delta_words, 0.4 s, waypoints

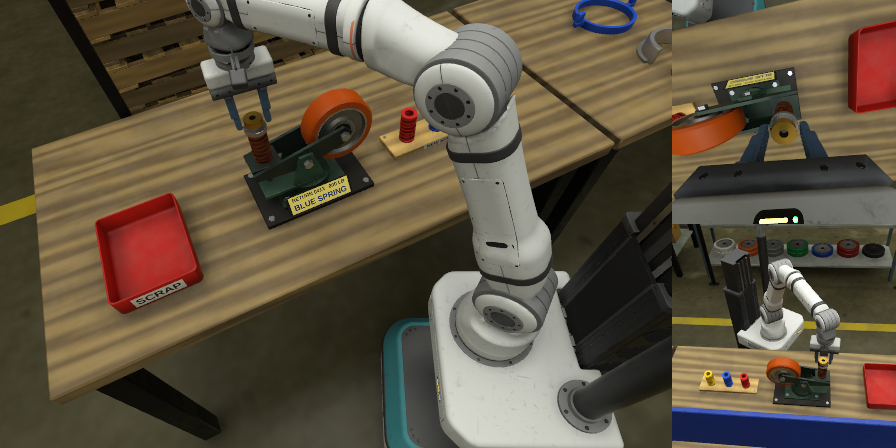R -183 510 600, 0 100 1, -94 1 -35, 44. Base. Camera 741, -5 82 57, 100 6 0

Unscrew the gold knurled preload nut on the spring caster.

R right 0 cw 57 B500500500
